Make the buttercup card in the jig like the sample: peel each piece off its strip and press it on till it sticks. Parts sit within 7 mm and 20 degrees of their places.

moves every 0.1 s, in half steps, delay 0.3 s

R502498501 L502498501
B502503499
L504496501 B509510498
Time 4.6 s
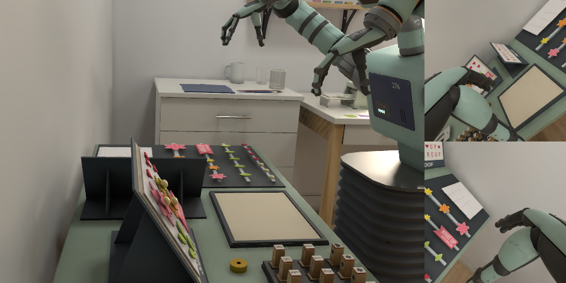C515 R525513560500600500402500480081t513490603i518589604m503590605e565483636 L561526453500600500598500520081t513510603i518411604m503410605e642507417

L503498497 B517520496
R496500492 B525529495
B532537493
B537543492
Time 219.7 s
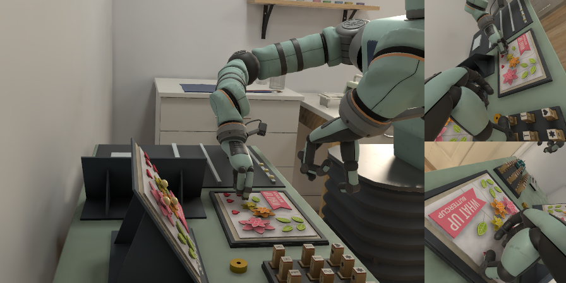C515 R520584462501600494515494401011t514523590i515556592m505537562e526529558 L542553398500600500559500419026t513487591i513435592m506464563e621484369

R506456508
R510456516
R516466524
R519478530e500480528
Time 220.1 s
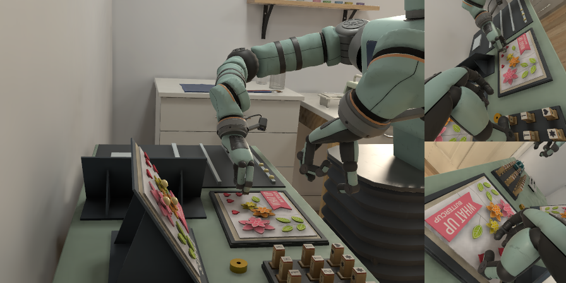C515 R520580462501600494515494401012t515522591i515556592m505537562e525527558 L542553398500600500559500419026t513487591i513435592m506464563e621484369

R513488522
hold
hold
hold
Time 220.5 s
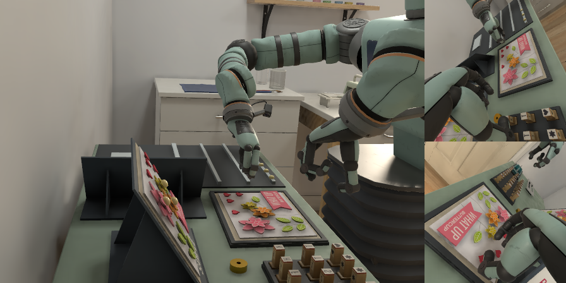C515 R523574467500600493515494401012t515522591i515556592m505537562e524522564 L542553398500600500559500419026t513487591i513435592m506464563e622484369

hold
Rt500498503i499503504
Rt500492510i498513512
Rt499480514i498525513
Rt500475510i500525507
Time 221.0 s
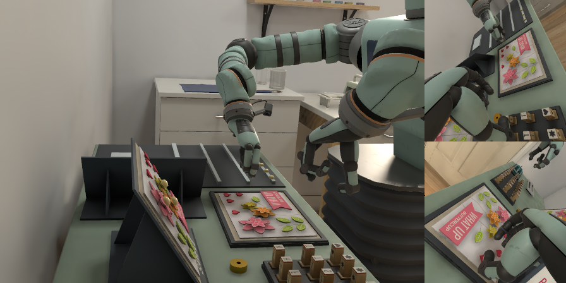C515 R523574467501600494515494401013t515522591i514557593m505537562e525522564 L542553398500600500559500419026t513487591i513435592m506464563e621484369

Rt500477503i501519500
Rt499485499
Ri500504499
Rt498497499
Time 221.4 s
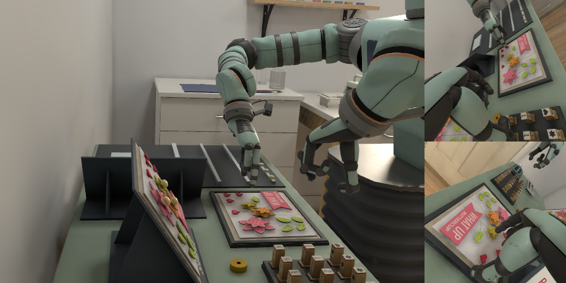C515 R523574467501600494515494401051t515497605i513585605m505537562e525522564 L542553398500600500559500419026t513487591i513435592m506464563e621484369

R503496503500502500500t499506501i500493502
R507496511500514500500t499512501i500487502
R512494520500528500500t500515501i500484501
R516494524501536498500t500512500i500488500
R516496524501536498500t500511500i500490500
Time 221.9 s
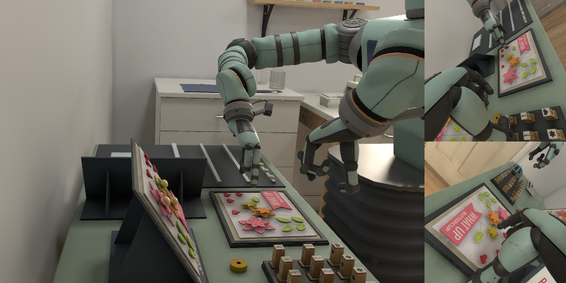C515 R523574467501600494514494401058t513491604i513588604m505537562e524521565 L542553398500600500559500419026t513487591i513435592m506464563e621484369

R516498524501536498500t500513500i500488500
R516498524501536498500t500512500i500488500
R516498524501536498500t500510500i500488500
R516498524501536498500t500509500i500494500
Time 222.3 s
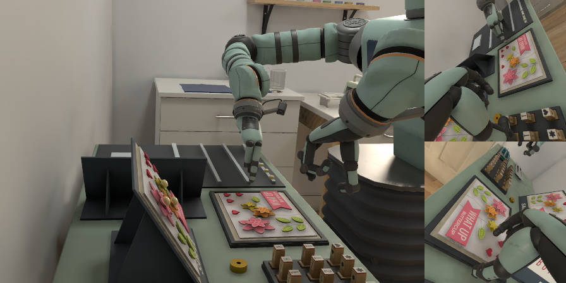C515 R525574472500600494490494401034t513507605i513571605m505537562e525519570 L542553398500600500559500419026t513487591i513435592m506464563e621484369

R516496524501536498500t500503500i500496500
R515496523501536498500t500504500
R515498523501536498500t500503499i500495499
R516498524501536498500t500501500i500499500
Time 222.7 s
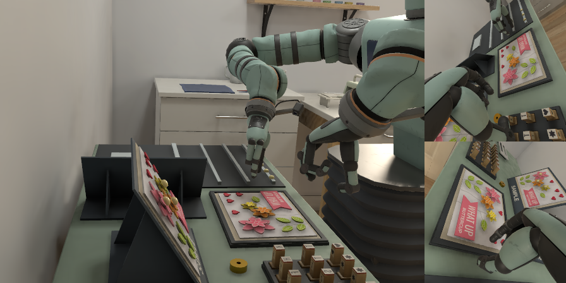C515 R529574477499600495464495407014t513520605i513557606m505537562e526522573 L542553398500600500559500419026t513487591i513435592m506464563e621484369

R516498524501536498500t500501500
R516498524503536500500
R516498524503536500500
R515496523501536498500
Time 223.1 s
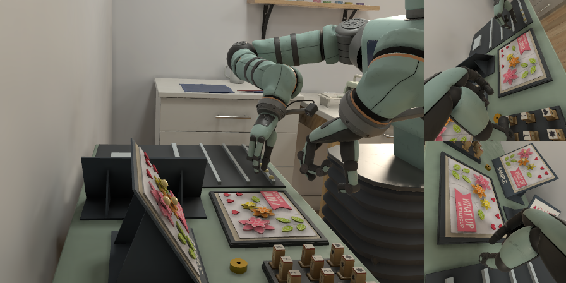C515 R532574482499600496440497420009t513524604i513554605m505537562e527524574 L542553398500600500559500419026t513487591i513435592m506464563e621484369

R515498523501536498500
R516498524501536498500
R516498524503536500500
R513498524503536500500
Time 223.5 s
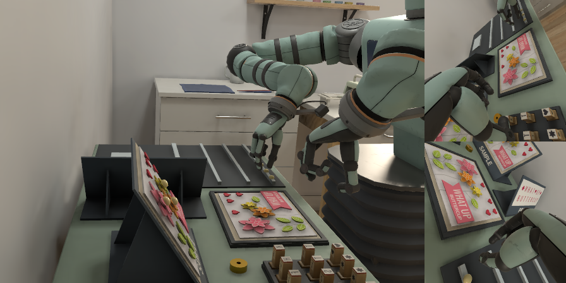C515 R534574487499600498420498440009t513524605i513555606m505537562e527526572 L542553398500600500559500419026t513487591i513435592m506464563e621484369

R515500523501536498500e492484472
R515502523501536498500e492482472
R511508518503528500500
R508514512502520501500
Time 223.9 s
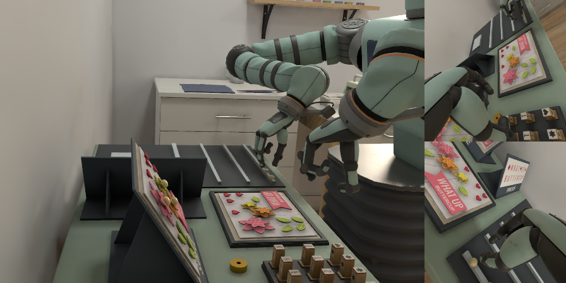C515 R537574492499600499407499463009t513524605i513555606m505537562e526526567 L542553398500600500559500419026t513487591i513435592m506464563e621484369

R505510507500510500500
hold
hold
R501504496500502500500
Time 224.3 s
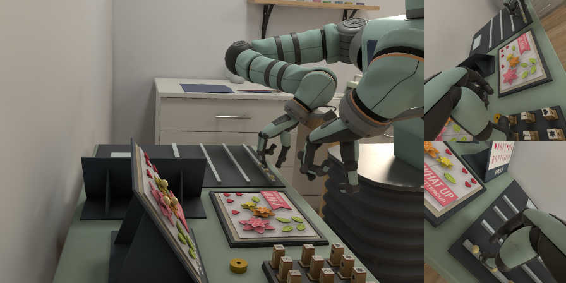C515 R540577495499600500401500485009t513524605i513555606m505537562e525524562 L542553398500600500559500419026t513487591i513435592m506464563e621484369

R501512490
R502520491500502500500
R503526497
R503516503
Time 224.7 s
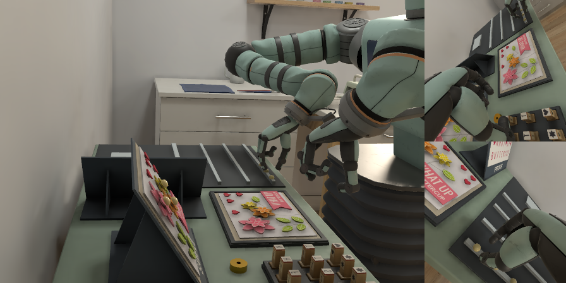C515 R540577495500600500401500486009t513524605i513555606m505537562e525524561 L542553399500600500559500419026t513487591i513435592m506464563e621484369

R502504504
hold
hold
Rt500503500i500496500
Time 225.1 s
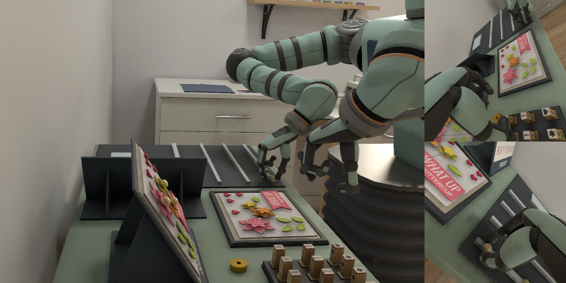C515 R540582494500600501401500487009t513524605i513555606m505537562e526528560 L542553398500600500559500419026t513487591i513435592m506464563e621484369

Rt500505500i500494500
Ri500494500
Rt499505500i500495500
Rt500503499i501496499
